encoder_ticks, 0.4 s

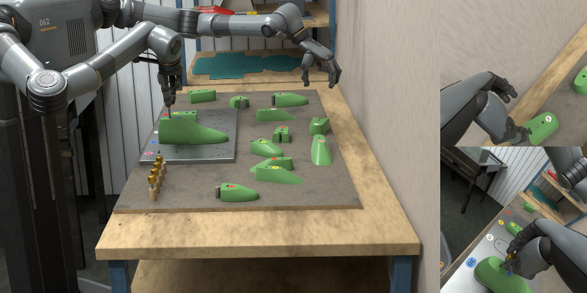R joints 57 24 -55 110 88 -77 -34, 382 138 156, -3 3 -100, -50 86 4, 8, tips 17 34 124, 25 60 125, 6 57 124, -14 43 57. L joints 47 61 -37 72 55 -61 30, 720 454 170, 0 0 -100, -97 -22 0, 60, tips 16 -9 123, 27 -85 125, 6 -85 124, -13 -40 66. Torso joints 715. Base. Camera 1510 -1319 634, -52 79 -32, 84 53 -4
2693,2322,1423,3297,3049,1175,1656,8,17,34,124,25,60,125,6,57,124,-14,43,57,2584,2741,1625,2862,2673,1358,2391,60,16,-9,123,27,-85,125,6,-85,124,-13,-40,66,715,0,0,2048

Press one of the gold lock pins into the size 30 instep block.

2685,2321,1414,3292,3041,1183,1648,0,24,78,99,23,34,113,6,39,113,-13,43,57,2584,2741,1625,2862,2673,1358,2391,60,16,-8,123,27,-85,125,6,-85,124,-13,-40,67,715,0,0,2048
